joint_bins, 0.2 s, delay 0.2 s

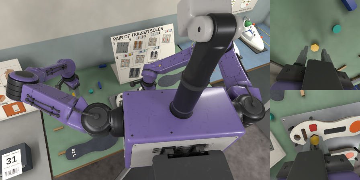R joints 99 9 57 99 76 67 -40, 408 12 60, 0 0 -100, -95 -31 0, 28. L joints 107 65 40 91 -64 -65 -6, 483 431 43, 0 0 -100, -70 -71 0, 48. Torso joints 824. Base. Camera -231 190 968, 60 -10 -79, -10 -99 5

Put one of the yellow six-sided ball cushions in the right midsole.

126 127 127 126 127 127 128 0 124 125 128 125 127 133 126 129 128 128 128 128
